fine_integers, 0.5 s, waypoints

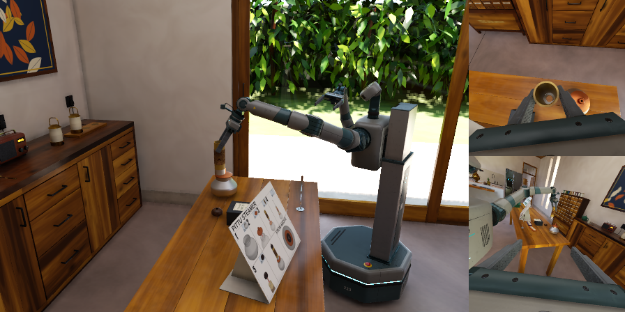R 433 -166 376, 5 96 -26, 99 -2 12, 128. L 547 864 320, 39 34 -86, 66 -75 0, 56. Base. Camera -562 2187 890, 57 -75 -34, -80 -60 -1
43299,-16592,37562,-13814,-14743,-11823,12800,54678,86410,31995,-26748,-10055,-7393,5564,0,0,0

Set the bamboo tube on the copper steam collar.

43300,-16626,37556,-13802,-14741,-11841,12800,60614,76440,31632,-26783,-9985,-7391,4563,-4,2,-1
